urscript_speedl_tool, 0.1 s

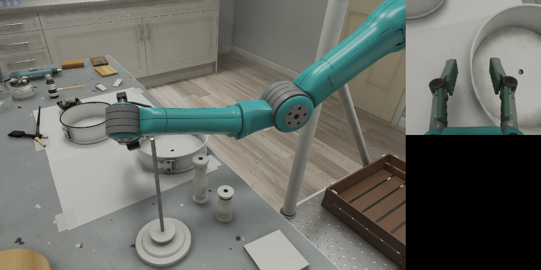R -202 488 719, -12 68 73, 95 -13 28, 45. Camera 574, 0 55 83, 100 0 0

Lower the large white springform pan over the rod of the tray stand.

speedl(in_tool([-0.037, -0.006, 0.092, 0.00, 0.00, 0.00]), a=5)
rq_move(134)
